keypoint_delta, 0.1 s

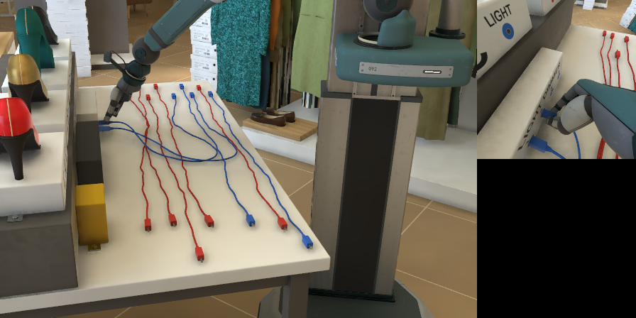R -366 589 1578, -41 77 -48, -20 44 87, 0, tips 16 36 123, 16 57 126, 6 45 62. Base. Camera 628, 1 41 91, 100 -2 0

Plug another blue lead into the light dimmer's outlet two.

R500500500500502504502498497t500519493i504478491m500500500 B500500500
